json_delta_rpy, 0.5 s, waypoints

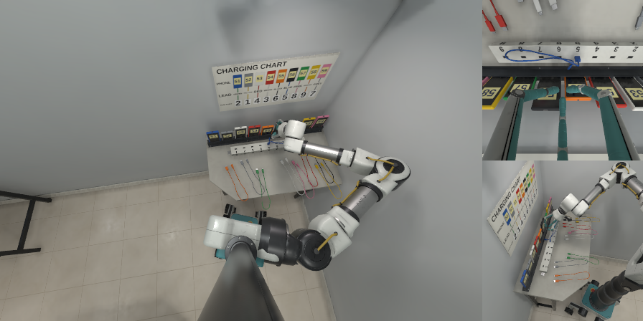R 619 -98 155, 46 17 -87, 11 96 24, 17, tips 0 -15 199, 13 7 200, -13 7 199. Base. Camera 35 3 1099, 35 8 -93, 20 -98 0

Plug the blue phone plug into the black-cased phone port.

{"arm": {"position": {"x": -23.1, "y": 20.5, "z": -29.8}, "rotation": {"roll": -0.6, "pitch": 0.9, "yaw": 0.0}, "thumb": {"thumb_x": 0.0, "thumb_y": 0.1, "thumb_z": 0.0}, "index": {"index_x": -0.5, "index_y": 0.5, "index_z": 0.0}, "middle": {"middle_x": -0.1, "middle_y": 0.0, "middle_z": -0.1}}, "base": {"forward": 0.0, "left": 0.1, "turn_left": 0.0}}
